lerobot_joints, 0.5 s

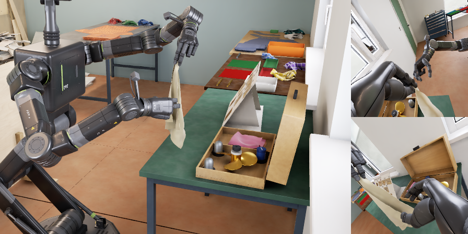R joints 47 40 -25 97 97 -54 42, 533 -109 1080, -17 94 -30, 98 17 0, 35, tips 15 22 125, 23 72 125, 6 72 125, -10 40 66, -21 39 60. L joints 101 23 -65 60 120 -80 -23, 543 26 1205, -17 -31 -94, -33 91 -25, 0, tips 15 -43 125, 26 -50 126, 8 -50 126, -10 -43 56, -22 -42 51. Torso joints 282. Base. Camera 930 -1431 1556, -24 90 -36, 96 27 2
{"right_j1.pos": 46.6, "right_j2.pos": 39.5, "right_j3.pos": -25.5, "right_j4.pos": 97.0, "right_j5.pos": 96.5, "right_j6.pos": -54.3, "right_j7.pos": 42.4, "right_grip.pos": 36, "right_thumb_x.pos": 15.0, "right_thumb_y.pos": 22.0, "right_thumb_z.pos": 124.6, "right_index_x.pos": 23.4, "right_index_y.pos": 71.6, "right_index_z.pos": 125.1, "right_middle_x.pos": 6.4, "right_middle_y.pos": 71.6, "right_middle_z.pos": 125.4, "right_ring_x.pos": -10.0, "right_ring_y.pos": 40.1, "right_ring_z.pos": 66.0, "right_little_x.pos": -21.1, "right_little_y.pos": 38.8, "right_little_z.pos": 59.7, "left_j1.pos": 101.4, "left_j2.pos": 22.6, "left_j3.pos": -64.6, "left_j4.pos": 60.0, "left_j5.pos": 119.5, "left_j6.pos": -79.6, "left_j7.pos": -23.2, "left_grip.pos": 0, "left_thumb_x.pos": 15.3, "left_thumb_y.pos": -43.4, "left_thumb_z.pos": 124.8, "left_index_x.pos": 26.2, "left_index_y.pos": -49.9, "left_index_z.pos": 125.6, "left_middle_x.pos": 7.9, "left_middle_y.pos": -49.6, "left_middle_z.pos": 125.7, "left_ring_x.pos": -10.0, "left_ring_y.pos": -42.9, "left_ring_z.pos": 55.8, "left_little_x.pos": -21.9, "left_little_y.pos": -41.5, "left_little_z.pos": 50.6, "t1.pos": 282.5, "forward.pos": 0.0, "left.pos": 0.0, "turn_left.pos": 0.0}

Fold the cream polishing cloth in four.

{"right_j1.pos": 46.6, "right_j2.pos": 39.5, "right_j3.pos": -25.5, "right_j4.pos": 97.0, "right_j5.pos": 96.5, "right_j6.pos": -54.3, "right_j7.pos": 42.4, "right_grip.pos": 36, "right_thumb_x.pos": 15.2, "right_thumb_y.pos": 21.9, "right_thumb_z.pos": 124.6, "right_index_x.pos": 23.4, "right_index_y.pos": 71.6, "right_index_z.pos": 125.1, "right_middle_x.pos": 6.4, "right_middle_y.pos": 71.7, "right_middle_z.pos": 125.4, "right_ring_x.pos": -10.0, "right_ring_y.pos": 40.0, "right_ring_z.pos": 65.9, "right_little_x.pos": -21.3, "right_little_y.pos": 39.3, "right_little_z.pos": 59.3, "left_j1.pos": 101.4, "left_j2.pos": 22.6, "left_j3.pos": -64.6, "left_j4.pos": 60.0, "left_j5.pos": 119.5, "left_j6.pos": -79.6, "left_j7.pos": -23.2, "left_grip.pos": 0, "left_thumb_x.pos": 17.0, "left_thumb_y.pos": -62.5, "left_thumb_z.pos": 117.1, "left_index_x.pos": 20.6, "left_index_y.pos": -39.2, "left_index_z.pos": 120.7, "left_middle_x.pos": 5.0, "left_middle_y.pos": -40.5, "left_middle_z.pos": 120.1, "left_ring_x.pos": -10.0, "left_ring_y.pos": -42.5, "left_ring_z.pos": 55.9, "left_little_x.pos": -21.2, "left_little_y.pos": -40.8, "left_little_z.pos": 51.2, "t1.pos": 282.5, "forward.pos": 0.0, "left.pos": 0.0, "turn_left.pos": 0.0}
